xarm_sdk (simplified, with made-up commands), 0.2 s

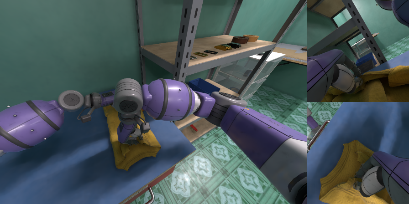R 417 -23 812, 13 -51 -85, -4 85 -52, 0, tips 15 45 122, 22 57 126, 5 56 125, -13 50 122. L 575 3 844, 13 -48 -87, -35 79 -49, 0, tips 18 -49 121, 22 -60 126, 4 -51 123, -12 -51 122. Base. Head -14 41. Camera 200 -21 1191, 73 -19 -66, -25 -97 0
right.set_servo_cartesian([417.4, -23.1, 812.5, -148.5, 5.2, -173.8])
right.set_gripper_position(0)
right.move_thumb(15.2, 45.3, 121.6)
right.move_index(21.9, 56.9, 125.8)
right.move_middle(5.0, 56.2, 125.4)
right.move_ring(-12.8, 50.2, 121.9)
left.set_servo_cartesian([575.1, 3.0, 844.4, -150.3, -3.9, -158.2])
left.set_gripper_position(0)
left.move_thumb(17.9, -49.3, 120.7)
left.move_index(22.2, -60.5, 126.1)
left.move_middle(3.9, -51.0, 123.0)
left.move_ring(-12.4, -51.5, 122.0)
base.move(0.0, 0.0, 0.0)
head.move(-14.3, 41.2)

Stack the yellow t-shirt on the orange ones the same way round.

right.set_servo_cartesian([417.6, -22.8, 812.6, -148.5, 5.2, -173.8])
right.move_thumb(19.3, 69.3, 108.6)
right.move_index(19.5, 37.4, 116.3)
right.move_middle(4.5, 45.7, 120.4)
right.move_ring(-12.8, 51.6, 121.9)
left.set_servo_cartesian([575.2, 3.8, 844.5, -150.3, -4.0, -158.2])
left.move_thumb(18.9, -69.3, 108.7)
left.move_index(19.7, -38.5, 116.6)
left.move_middle(4.3, -46.4, 120.5)
left.move_ring(-12.4, -52.4, 122.0)
head.move(-14.4, 41.2)
